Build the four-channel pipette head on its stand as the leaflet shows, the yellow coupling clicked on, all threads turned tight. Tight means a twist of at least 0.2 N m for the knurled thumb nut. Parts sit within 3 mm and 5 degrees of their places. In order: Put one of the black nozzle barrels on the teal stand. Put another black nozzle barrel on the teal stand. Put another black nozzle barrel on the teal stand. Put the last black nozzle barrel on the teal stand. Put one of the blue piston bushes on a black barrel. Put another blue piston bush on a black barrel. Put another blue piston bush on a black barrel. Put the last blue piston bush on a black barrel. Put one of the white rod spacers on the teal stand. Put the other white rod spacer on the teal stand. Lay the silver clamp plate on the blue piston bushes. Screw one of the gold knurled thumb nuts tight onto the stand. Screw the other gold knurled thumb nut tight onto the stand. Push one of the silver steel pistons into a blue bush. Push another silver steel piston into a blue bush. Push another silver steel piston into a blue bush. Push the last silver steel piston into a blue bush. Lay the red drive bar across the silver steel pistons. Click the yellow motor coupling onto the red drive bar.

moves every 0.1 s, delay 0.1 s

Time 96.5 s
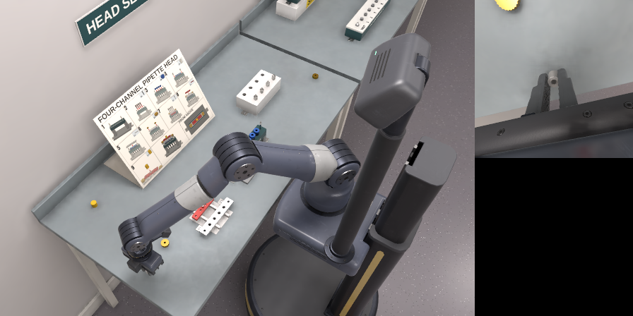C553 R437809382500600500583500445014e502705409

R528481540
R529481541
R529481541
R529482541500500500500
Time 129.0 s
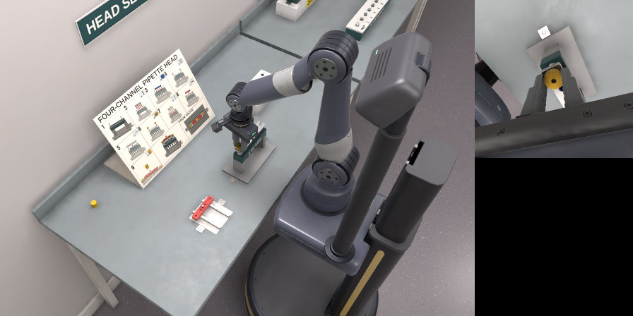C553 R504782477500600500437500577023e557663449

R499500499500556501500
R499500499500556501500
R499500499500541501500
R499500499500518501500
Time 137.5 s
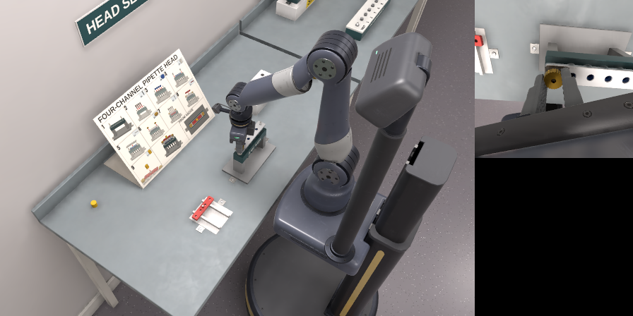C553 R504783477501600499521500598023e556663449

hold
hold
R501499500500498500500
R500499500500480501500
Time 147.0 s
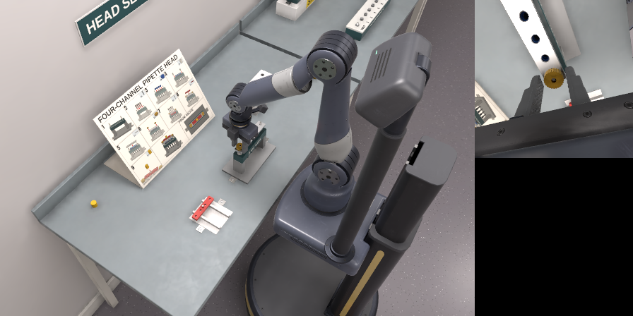C553 R504783477500600500582500443034e556663449

R501500501500477500500
hold
hold
R500499500500500500466
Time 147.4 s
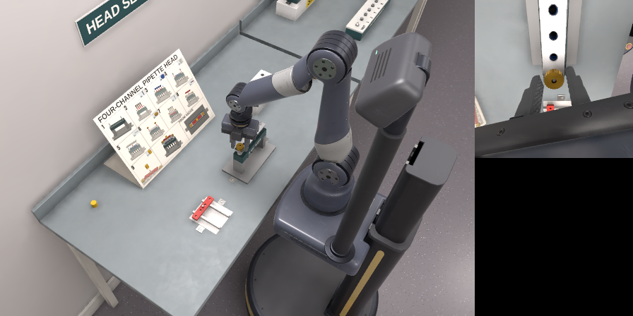C553 R504783477500600500595500470034e556663449

hold
hold
hold
hold
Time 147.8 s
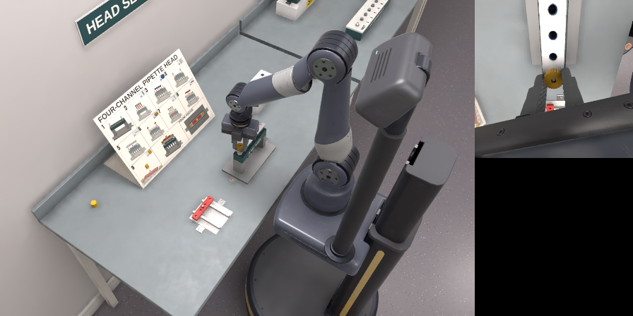C553 R504783477500600500595500470023e556663449

hold
R500500500500511500500
R500500500500533500500
R500500500500549500500
R500500500500554500500
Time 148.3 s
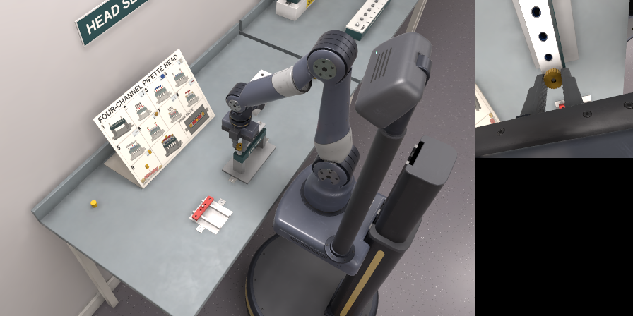C553 R504783477500600500581500441023e556663449

R500500500500555500500
R501500500500556500500
R501500500500556500500
R501500500500555500500
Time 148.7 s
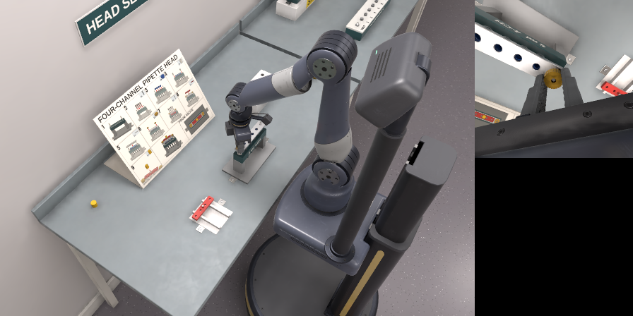C553 R504783477500600500511500401023e556663449

R501500499500556500500
R501500499500556500500
R501500499500555500500
R501500499500556500500
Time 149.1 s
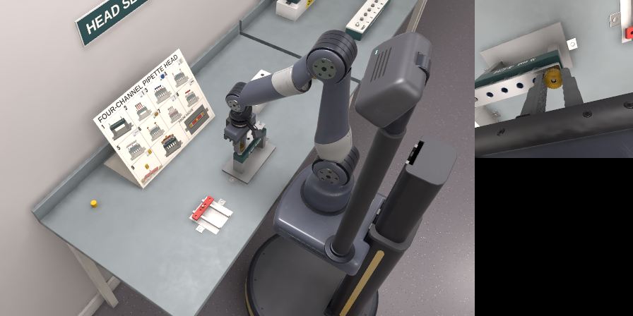C553 R504783477500600500433500426023e556663449

R500500499500556500500
R500500498500556500500
R500500498500555500500
R500500498500556500500
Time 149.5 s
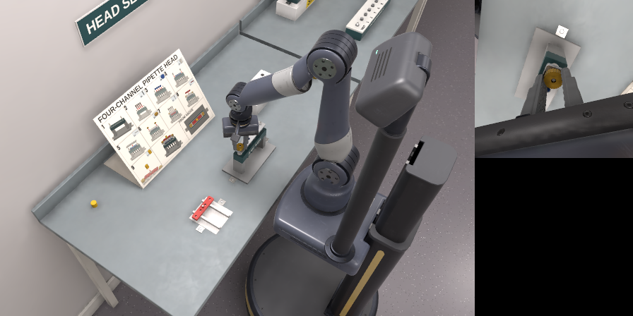C553 R504783477500600500400500500023e556663449

R500500498500556500500
R499500498500556500500
R499500498500556500500
R499500499500556501500
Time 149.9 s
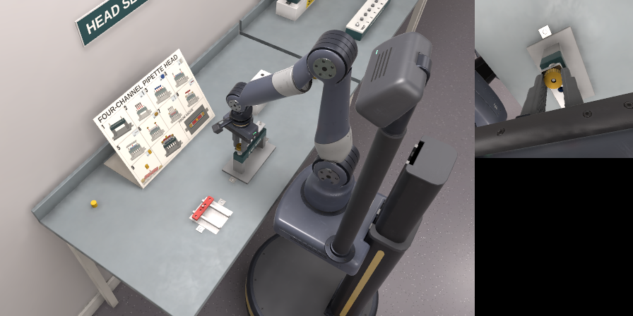C553 R504783477500600500433500574023e556663449

R499500499500555501500
R499500499500555501500
R499500499500545501500
R499500499500524501500
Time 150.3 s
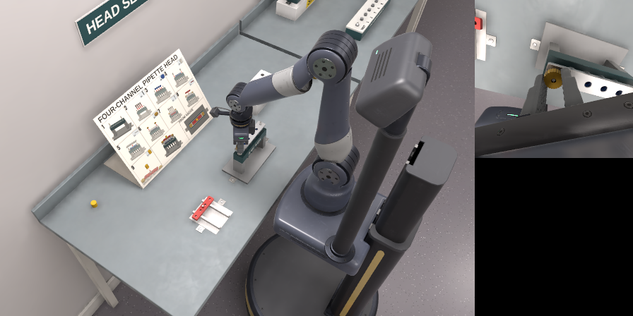C553 R504783477500600499508501600023e556663449

hold
hold
R500500500500500500500
hold
hold
hold
R500500500500500500500
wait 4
R500500500500500500511
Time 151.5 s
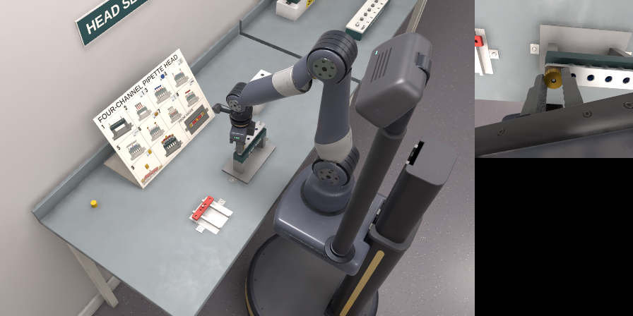C553 R504783477500600499521501598023e556663449

hold
hold
hold
R501499500500487500500
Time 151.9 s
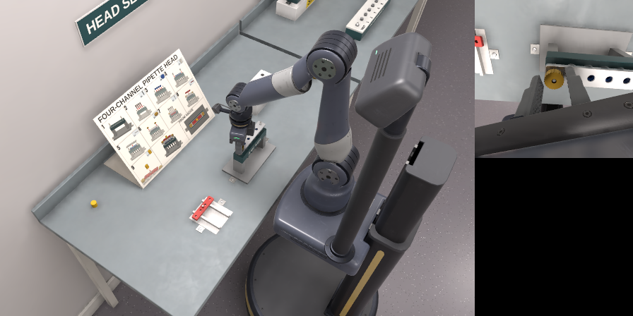C553 R504783477500600499521501598034e556663449

R500500500500466501500
R499500500500453501500
R500500500500449500500
R500500500501448500500
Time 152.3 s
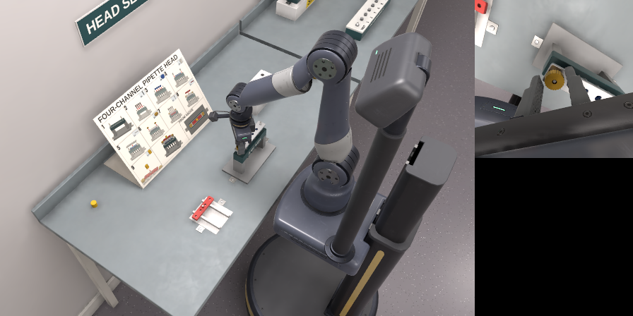C553 R504783477500600499469500595034e556663449

R500500500500449500500
R501499500500448500500
R501499501500448500500
R501500500500448500500
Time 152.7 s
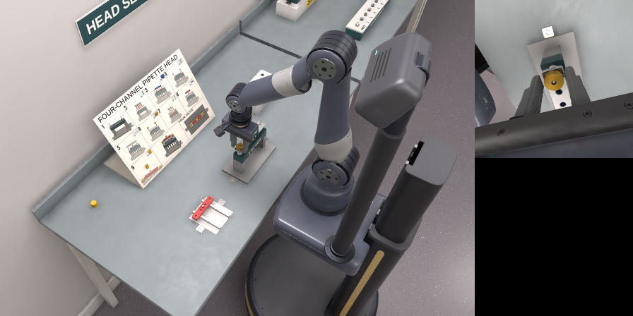C553 R504783477500600500411500546034e556663449

R501500500500448500500
R501500500500448500500
R500500500500448500500
R500500500500460500500
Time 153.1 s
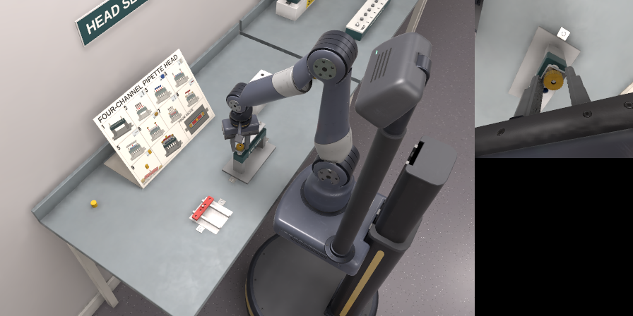C553 R504783477500600500405499469034e556663449

R500499501500481500500
R501499501
hold
R501500500500500500466
